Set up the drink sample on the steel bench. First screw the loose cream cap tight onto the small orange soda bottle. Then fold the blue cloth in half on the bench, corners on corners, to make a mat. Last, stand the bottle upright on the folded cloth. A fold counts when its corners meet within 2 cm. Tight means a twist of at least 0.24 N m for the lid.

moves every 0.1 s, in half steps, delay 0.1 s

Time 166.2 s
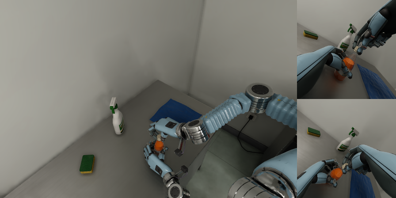C546 R505685362499600500430500571016t512574627i526603627m507609627r490565558l478563551e601633371 L506707362541534585589504455046t515441628i526379628m506378628r489379623l472380606e535688234

hold
hold
hold
Rt508517495m500487497
R501498501
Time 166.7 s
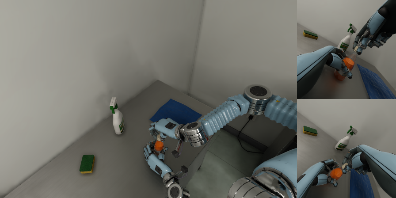C546 R506685362500600500431500572016t512574627i526603627m507609627r490565558l478563551e600633370 L507707362541534584589504455046t515441628i526379628m506378628r489379623l472380606e535688234

hold
hold
hold
Rt509516495i498493498 Lt502495500i499506499m500503499r500502500
Lt502494500
hold
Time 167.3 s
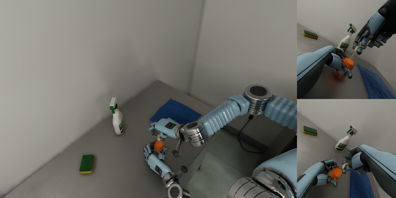C546 R506685362500600500431500572016t514574628i526604627m507609628r490565558l478563551e600633371 L507707362541534584589504455045t516440628i526379628m506378628r489379623l472380606e535688234

Rt506518494i498488498m498481495 Li499506498
Rt504520491
R501498499500504500500e494490497
R501498499500518500500e480480486
R500498500499532499500e466474472
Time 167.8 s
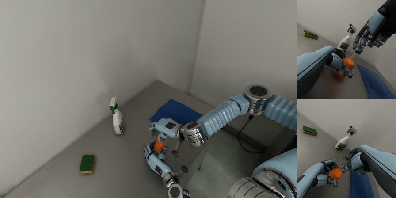C546 R506685362500600500433500574013t517575627i525601627m506608628r490565558l478563551e598631369 L507706363541534585589505455044t516440628i525379628m506378628r489379623l472380606e535688234

R500498500499536499500e459472465
R501500499500538500500i499494498e460472461
R501498499500538500500e458480457
R501498499500536500500
R503500500500522500500t500512494i500497499
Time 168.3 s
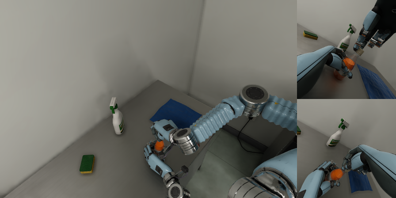C546 R505685362500600500461500592002t521582624i524594625m506607628r490565558l478563551e587626359 L507706362541534585589505455045t516441628i525380627m506379628r489378622l472380606e536688234

R504500499t497509495m501486496
Rt497508496i499494499
hold
R500500500500500500500m499489497 Lt504491499i499503500r499502500
Rt497510496
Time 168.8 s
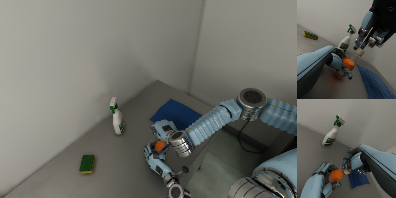C546 R505685363499600500467500594000t520584624i525595626m507601627r490565558l478563551e586626358 L507706362540534585589506455046t515443628i525381627m506379628r489378622l472380606e537689234

hold
hold
hold
R504500496t498505498i500499499m500494497r500499502l501499501
R506502494500500497500t497492502i501511501m500506499r500497505l502498504e497492497
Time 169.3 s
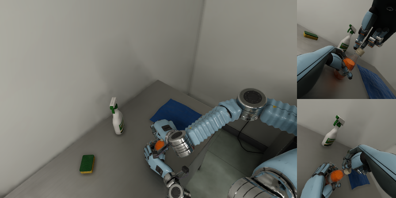C546 R505685363499600500467500594000t520585624i525595626m507601627r490565558l478563551e586626358 L507706362540534585589506455047t515443628i525380627m506378628r489377622l472380606e537689234

Rt496477503i502517502m500515500r501498511l502497508e497488497
Rt496474503i502518502m500516500r501499507l501499509
Rt497476501i500515500m500514500r500500505
Rt499490501m500508500r499500503l501501504 Lt501494500i499507499m501503499
Rt500498501m500502500
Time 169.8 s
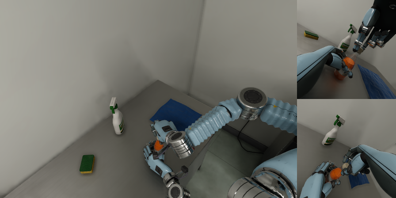C546 R505685362500600500467500594043t516559627i526617628m507620627r491562568l479560561e586625357 L506707362540534585590505456046t518440628i525378627m506378628r488378622l472380606e536688234

Rt500501500m500499500r500500503
Rt501503498m500498500r500501502
hold
Rm500499500
hold
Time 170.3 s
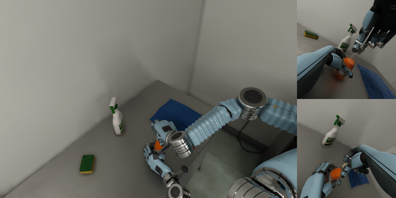C546 R505685362500600500467500594044t516559628i526620627m507620627r491563571l479560563e586625357 L506707362540534585589504456045t518440628i524379627m507378628r488378622l472380606e535688234

hold
R507498504500484500500e516484521
R511498508500464500500t500502500i500498500m500498500l501500499e536466543
R511500508499440501500t500501500i500499500m500499500l501500500 Lt499495499r500502500
R506500503497418500500t500503500i500498500m500498500r500500499l501500499
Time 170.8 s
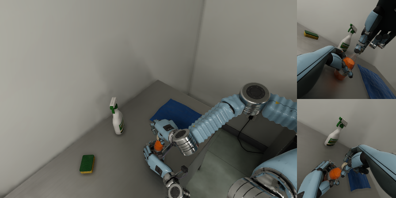C546 R507685363500600500449500586042t516560627i526619627m507619627r491563571l479560563e594620366 L506707362541534585589504456045t518440628i524379627m507378628r488378622l472380606e536688234

R503500503499406499500t500499500i500499500m501500500r500500501l501500500
R501498501500406500500t500504499i500495500m500495500
R503498500499418501500i500495500m500495500e563482536
R501500501499428501500t500505499i500495500m500495500
R499496501499442501500t500505499i500495500m500495500
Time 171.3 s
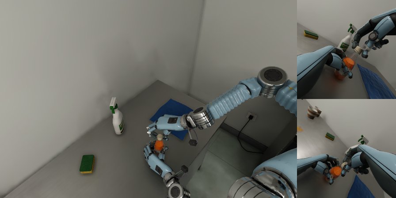C546 R507685364501600500402501521033t516564627i526614627m507614627r491563572l480560563e613615379 L507707363541534585589504455046t517441628i524379627m507378628r488378622l472380606e536688234

R497494503t500505502i500495500m500495500
R499494504500496503500t500505500i500495500m500495500
R501498501500504503500t500505500i500495500m500495500
R500498500499506501500t500504499i500499500m500499500
R500500500500506500500t500507499i499496499m500496499r500500498l500500498
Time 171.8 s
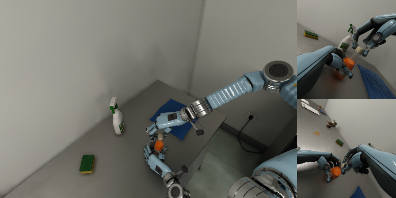C546 R507685364500600500400500504021t516571627i526608628m507608628r491563572l480560563e614613379 L507707363540534585589505456046t517441628i524379627m507378628r488378622l472380606e536688234

R500500500500504500500t501513497i498492498m499492497r500499496l501500496
R500498500500504500500t501517495i498488497m499489496
R500498500500504500500r500500496l501500496
Rt501517492i498485497m500485496r499500496l501500497
Rt502518491i498485497r499500496l501500497
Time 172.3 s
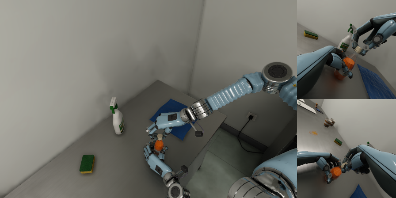C546 R507685364500600500400500508017t516574627i526608627m506607627r491562567l480561558e614614379 L506707363541534585589504456046t517441628i524379627m507378628r488379622l472380606e535688234

Rr499500496l501500497 Lt499494500m500503499r501502500
Rm499487497r500500496l500500497
R503498500501504499500
R504500499501518499500t502519492r500501497l500500497
R503498497500532500500e491514497
